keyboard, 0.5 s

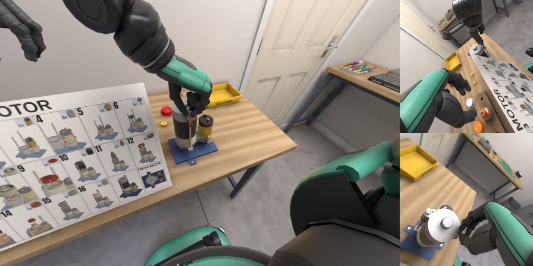R -14 208 257, -1 100 -1, 93 1 37, 1, tips 15 37 123, 24 54 125, 6 53 124, -10 40 59, -21 40 53. L -320 95 255, -1 100 0, -92 0 -40, 36, tips 15 -21 124, 24 -73 125, 6 -72 125, -10 -40 66, -22 -39 59. Base. Camera 422, 4 75 67, 100 -5 0

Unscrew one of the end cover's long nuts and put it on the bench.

R> d1 r1 q63 x1 thumb 0 1 0 index 0 -1 0 middle -1 -1 0 ring -1 1 -2 little 0 1 -2
